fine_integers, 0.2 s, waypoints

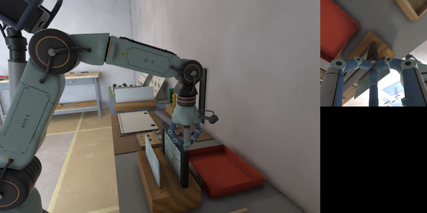R 476 -13 1050, 0 0 -100, -98 -19 0, 12, tips 0 -14 133, 12 7 132, -12 7 132. Base. Camera 239 -539 1374, 26 92 -30, 96 -28 -2
47635,-1302,105022,-24225,19987,49,1213,0,-1446,13259,1208,678,13198,-1191,714,13218,0,0,0

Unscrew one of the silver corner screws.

47728,-1301,103776,-24180,20130,141,1263,0,-1367,13203,1240,686,13217,-1223,722,13237,-3,-1,0
